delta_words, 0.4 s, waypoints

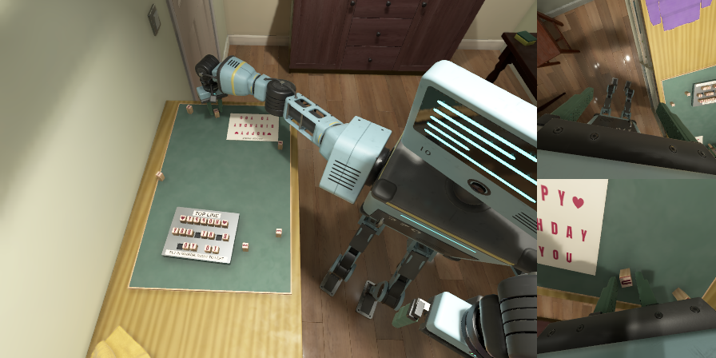R -223 905 927, -1 100 -1, -91 -1 -42, 31. L 251 503 35, 0 100 0, -84 0 54, 110. Base. Camera 949, 0 84 54, 100 0 0

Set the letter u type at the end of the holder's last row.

R right 0 close 31 L right 0 B500500500
